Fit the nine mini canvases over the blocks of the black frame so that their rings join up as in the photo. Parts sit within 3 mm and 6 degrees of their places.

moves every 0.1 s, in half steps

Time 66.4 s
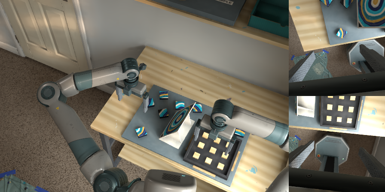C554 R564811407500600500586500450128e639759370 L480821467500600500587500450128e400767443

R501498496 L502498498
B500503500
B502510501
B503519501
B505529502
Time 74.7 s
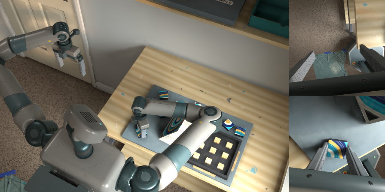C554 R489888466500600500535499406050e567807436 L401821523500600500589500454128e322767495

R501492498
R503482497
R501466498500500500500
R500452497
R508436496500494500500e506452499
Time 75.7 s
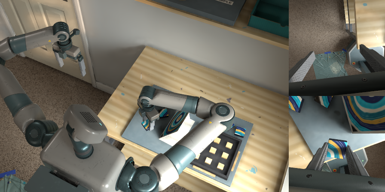C554 R500862464500600500556500417050e575790429 L401821523500600500589500454128e322767495

R602388479500438497500
R613392478501432498500
R621402477500426500500
R628412475500422500500
R632428475500416497500e552482390
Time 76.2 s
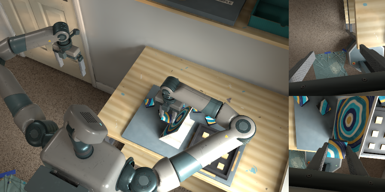C554 R525841460500600501590501456050e589779407 L401821523500600500589500454128e322768495

R635444475500414497500e544488394
R633466478500412497500
R629488480501412498500
R622514485501412498500
R614540489501412498500
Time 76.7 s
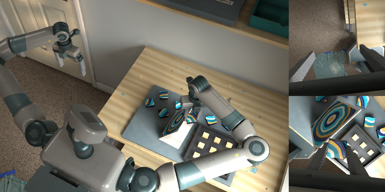C554 R550836457499600502599501513050e597781385 L401821523500600500589500454128e322767495

R602566494500414497500
R590588500500418497500
R575606506500424497500
R561618510500428497500e503550490
R548620513500436497500e500550500
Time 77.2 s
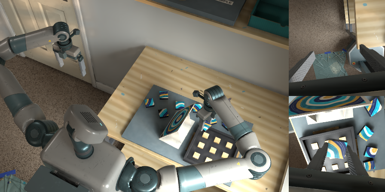C554 R570857457499600500571501570050e600792377 L401821523500600500589500454128e322767495

R540618514500442497500e499544504
R530606514501452498500
R521590512501462498500
R512562507501476498500
R505532504501488498500
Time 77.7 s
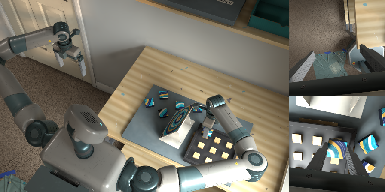C554 R576877460500600499547501588050e599800379 L401821523500600500589500454128e322767495

hold
R498500499
hold
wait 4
R497496497
hold
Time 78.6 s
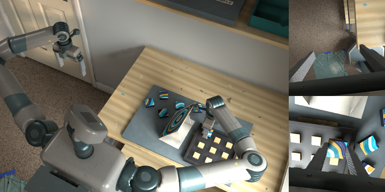C554 R576878460500600500547500588050e599801379 L401821523500600500589500454128e322767495

hold
hold
R498510499
R498524499500498500500
R498530499
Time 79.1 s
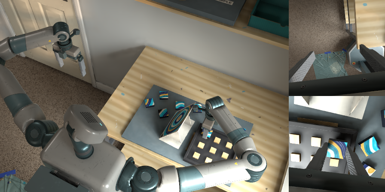C554 R576880460500600500546500589050e599802379 L401821523500600500589500454128e322767495

R498528499
R500520500
R498516499
R500512497
R500510497
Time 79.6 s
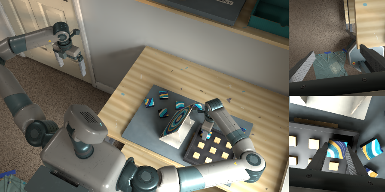C554 R575885460500600500546500589050e599804379 L401821523500600500589500454128e322767495

hold
R501504498501500498510 L500498497
R501502498501500498505
R500498497
R500490497
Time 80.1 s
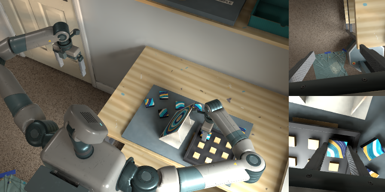C554 R576886460500600500546500589055e599804379 L401821523500600500589500454128e322767495

R500478497
R498464499
R500452503500502500500
R505448517500510500500
R512450536500522500500
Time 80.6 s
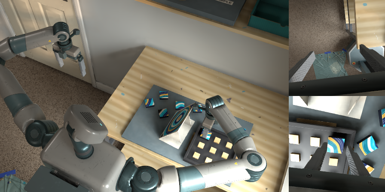C554 R576877462501600500549499587055e599802379 L401821523500600500589500454128e322767495

R521456557500536500500e489476555
R524462573498548499514e482480573
R521468589498556499500
R516474598498564499500
R508484602500568500500
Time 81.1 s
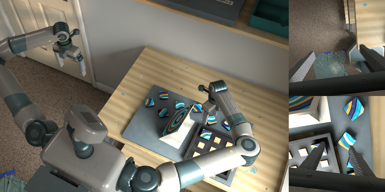C554 R581870479500600499578501562069e595798394 L401821523500600500589500454128e322767495

R498492601501570498500
R482504596501570498500
R467516589501568498500
R456528575501564498500e452516582
R451536561504556498500e459518567
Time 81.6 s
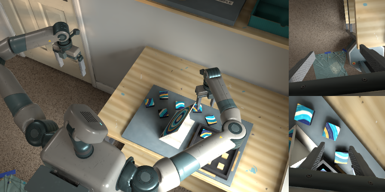C554 R575873499500600498599500517069e586800414 L401821523500600500589500454128e322767495

R452538544504546498500
R458536530503536500500
R472524516503522500500
hold
R497502500
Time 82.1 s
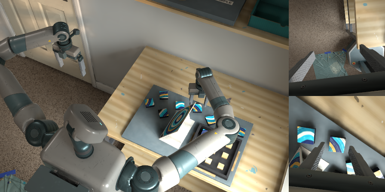C554 R568879505500600500600500496069e581804420 L401821523500600500589500454128e322767495

hold
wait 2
R500512497
R501528496
R501538496
R503536497
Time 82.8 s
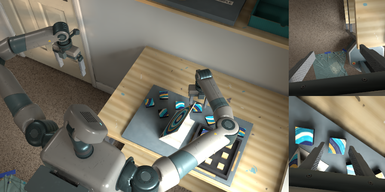C554 R568883504500600500600500496069e581806420 L401821523500600500589500454128e322767495

R501528498
R500520497500500500495
hold
R500506497502500501495
hold
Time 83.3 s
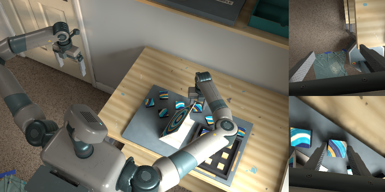C554 R569888504500600500600500496059e580808420 L401821523500600500589500454128e322767495

R501500498500500500495
hold
R500496497500500500495
hold
R500498497500500500495
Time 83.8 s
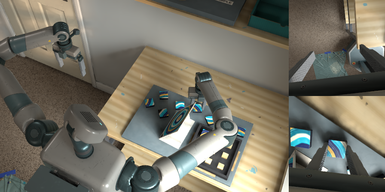C554 R569888505500600500600500496050e580808420 L401821523500600500589500454128e322767495

hold
R501496498
R501488498
R500474497502500501504
R500460497
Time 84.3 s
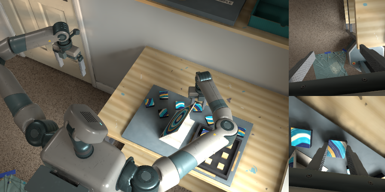C554 R569886505500600500600500496050e580808420 L401821523500600500589500454128e322767495

R502448494
R512442479500504500500e513466490
R525442459498508499500
R541448436497514500500
R552456416497520500500
